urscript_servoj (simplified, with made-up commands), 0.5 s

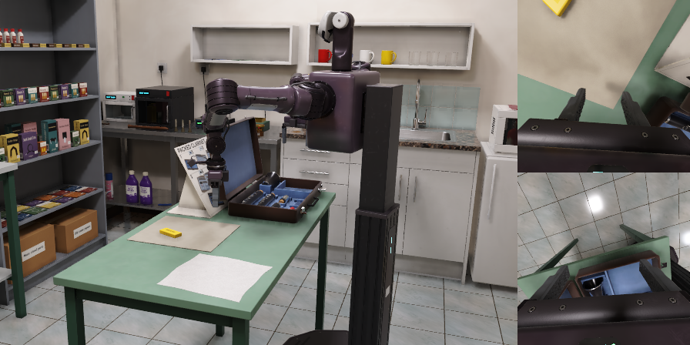R joints 133 72 -140 98 -80 11 22, 439 -442 212, 0 0 -100, -100 0 0, 110. L joints 103 61 -124 115 -66 -4 -7, 399 276 104, -1 0 -100, 51 -86 0, 56. Torso joints 799. Base. Camera -649 1787 650, 49 -84 -23, -86 -50 2
right: servoj([2.3271, 1.2521, -2.4497, 1.7180, -1.3898, 0.1891, 0.3820])
right: rq_move(0)
left: servoj([1.7896, 1.0596, -2.1660, 2.0135, -1.1584, -0.0677, -0.1255])
left: rq_move(126)
set_torso([0.799])
set_base([0.000, 0.000, 0.0000])

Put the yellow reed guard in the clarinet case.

right: servoj([2.3302, 1.2520, -2.4487, 1.7182, -1.3935, 0.1901, 0.3815])
left: servoj([1.7965, 1.1130, -2.1749, 1.7414, -1.1584, 0.0298, -0.8160])
set_torso([0.798])
set_base([0.000, 0.000, 0.0001])
